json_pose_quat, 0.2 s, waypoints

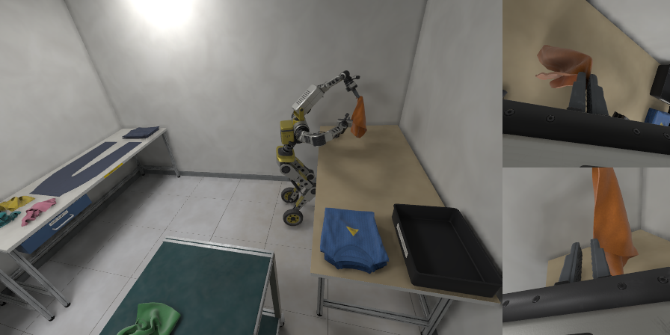R 419 -109 1120, 46 89 0, 89 -46 0, 15. L 529 20 1247, 48 -36 -80, -5 -92 38, 4. Base. Camera -172 -1970 1913, -11 84 -54, 99 5 -13
{"right": {"position": [0.419, -0.109, 1.120], "rotation": [0.369, -0.604, -0.368, -0.602], "gripper": 0.015}, "left": {"position": [0.529, 0.020, 1.247], "rotation": [0.194, 0.949, 0.026, 0.245], "gripper": 0.004}, "base": [0.000, 0.000, 0.000]}

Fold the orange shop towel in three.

{"right": {"rotation": [0.369, -0.605, -0.367, -0.603]}, "left": {"position": [0.528, 0.020, 1.246], "rotation": [0.198, 0.951, 0.047, 0.233], "gripper": 0.002}}
